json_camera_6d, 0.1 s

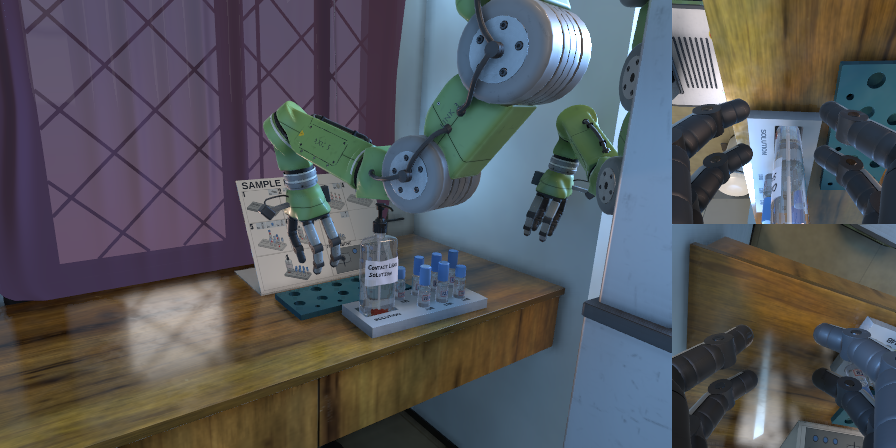R 489 16 1096, -17 92 36, -62 18 -77, 41, tips 19 -29 146, 18 29 147, -18 29 146, -18 -29 146. L -37 67 880, 17 92 35, -49 -23 84, 48, tips 18 32 147, 18 -32 147, -18 -32 147, -18 32 147. Base. Camera 1206, 1 -97 -25
{"right": {"position": [0.489, 0.016, 1.096], "rotation": [0.767, 0.355, -0.534, -0.617, 0.182, -0.766], "gripper": 0.041, "thumb": [0.019, -0.029, 0.146], "index": [0.018, 0.029, 0.147], "middle": [-0.018, 0.029, 0.146], "ring": [-0.018, -0.029, 0.146]}, "left": {"position": [-0.037, 0.067, 0.880], "rotation": [-0.854, 0.313, -0.416, -0.493, -0.228, 0.840], "gripper": 0.048, "thumb": [0.018, 0.032, 0.147], "index": [0.018, -0.032, 0.147], "middle": [-0.018, -0.032, 0.147], "ring": [-0.018, 0.032, 0.147]}, "base": [0.000, 0.000, 0.000]}

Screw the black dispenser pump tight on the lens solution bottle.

{"done": true}
